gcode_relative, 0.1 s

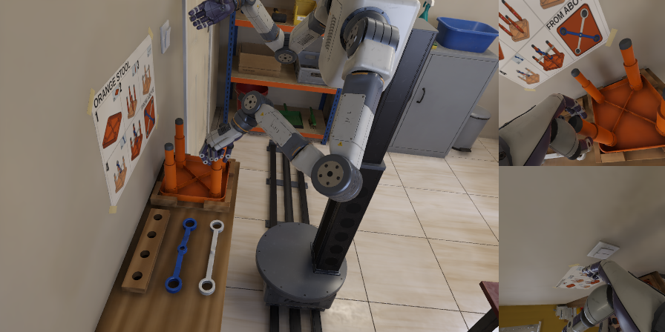R 505 -66 544, -3 99 14, 90 8 -43, 96, tips 15 -12 123, 21 106 124, 4 106 125, -13 107 122, -28 104 102. L 427 223 178, 0 -1 -100, -96 -29 0, 34, tips 15 -22 124, 24 -72 125, 7 -71 125, -10 -40 66, -21 -39 59. Base. Camera 347 1073 839, -2 -78 -62, -99 -5 10

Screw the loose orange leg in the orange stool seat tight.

T2 G91 G1 X0.4 Y0.3 Z0.1 A0.0 B-0.3 C9.6 S34.1
